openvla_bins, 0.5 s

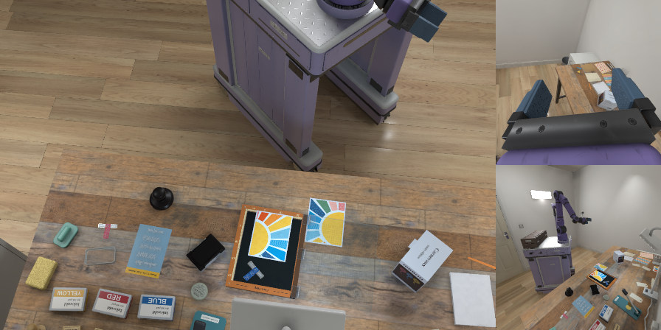R 426 -321 1162, 82 57 -11, -46 52 -72, 94. Camera 1417, -5 -45 -89

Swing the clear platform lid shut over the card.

125 186 124 150 142 158 255
